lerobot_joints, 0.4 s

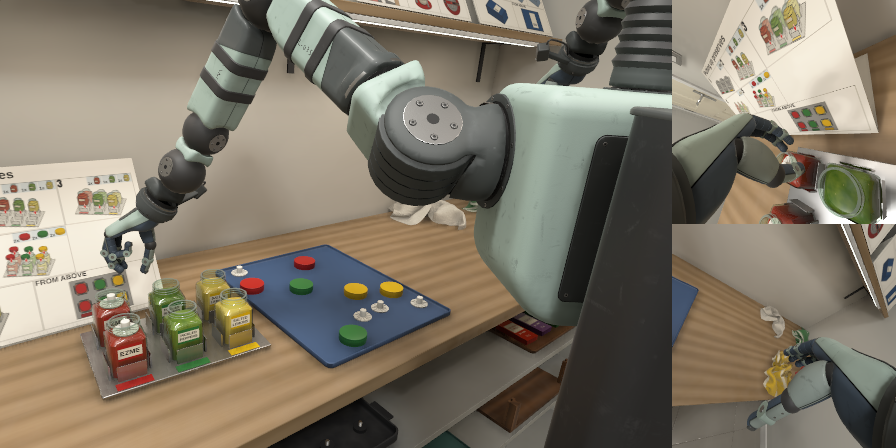R joints 153 25 62 115 66 -15 -3, 461 -104 396, 0 0 -100, 100 0 0, 81, tips 13 -10 103, 18 89 104, 3 90 105, -11 90 102. L joints 136 33 -40 106 14 8 35, 321 624 126, -1 0 -100, -10 -100 0, 26, tips 12 -20 104, 20 -58 105, 5 -58 105, -9 -34 52. Torso joints 770. Base. Camera -428 333 485, 94 -6 -33, -4 -100 7
{"right_j1.pos": 153.4, "right_j2.pos": 25.2, "right_j3.pos": 62.1, "right_j4.pos": 114.7, "right_j5.pos": 65.7, "right_j6.pos": -15.0, "right_j7.pos": -3.1, "right_grip.pos": 100, "right_thumb_x.pos": 12.5, "right_thumb_y.pos": -10.3, "right_thumb_z.pos": 103.3, "right_index_x.pos": 17.8, "right_index_y.pos": 89.0, "right_index_z.pos": 104.3, "right_middle_x.pos": 3.3, "right_middle_y.pos": 89.6, "right_middle_z.pos": 105.3, "right_ring_x.pos": -10.6, "right_ring_y.pos": 89.9, "right_ring_z.pos": 102.2, "left_j1.pos": 136.5, "left_j2.pos": 33.1, "left_j3.pos": -39.7, "left_j4.pos": 105.7, "left_j5.pos": 13.9, "left_j6.pos": 7.8, "left_j7.pos": 35.1, "left_grip.pos": 32, "left_thumb_x.pos": 12.3, "left_thumb_y.pos": -20.0, "left_thumb_z.pos": 104.3, "left_index_x.pos": 19.8, "left_index_y.pos": -58.4, "left_index_z.pos": 105.4, "left_middle_x.pos": 5.1, "left_middle_y.pos": -58.0, "left_middle_z.pos": 105.1, "left_ring_x.pos": -8.6, "left_ring_y.pos": -34.0, "left_ring_z.pos": 51.8, "t1.pos": 769.7, "forward.pos": 0.0, "left.pos": 0.0, "turn_left.pos": 0.0}

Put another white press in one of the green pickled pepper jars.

{"right_j1.pos": 153.4, "right_j2.pos": 25.1, "right_j3.pos": 62.1, "right_j4.pos": 114.8, "right_j5.pos": 65.7, "right_j6.pos": -15.0, "right_j7.pos": -3.0, "right_grip.pos": 100, "right_thumb_x.pos": 12.5, "right_thumb_y.pos": -10.3, "right_thumb_z.pos": 103.3, "right_index_x.pos": 17.8, "right_index_y.pos": 89.0, "right_index_z.pos": 104.3, "right_middle_x.pos": 3.3, "right_middle_y.pos": 89.6, "right_middle_z.pos": 105.3, "right_ring_x.pos": -10.6, "right_ring_y.pos": 89.9, "right_ring_z.pos": 102.2, "left_j1.pos": 130.1, "left_j2.pos": 25.1, "left_j3.pos": -27.4, "left_j4.pos": 100.9, "left_j5.pos": 17.6, "left_j6.pos": 3.1, "left_j7.pos": 38.2, "left_grip.pos": 30, "left_thumb_x.pos": 12.3, "left_thumb_y.pos": -20.6, "left_thumb_z.pos": 104.4, "left_index_x.pos": 19.7, "left_index_y.pos": -57.8, "left_index_z.pos": 105.6, "left_middle_x.pos": 5.0, "left_middle_y.pos": -58.2, "left_middle_z.pos": 105.1, "left_ring_x.pos": -8.6, "left_ring_y.pos": -34.1, "left_ring_z.pos": 54.7, "t1.pos": 769.7, "forward.pos": 0.1, "left.pos": 0.1, "turn_left.pos": 0.0}
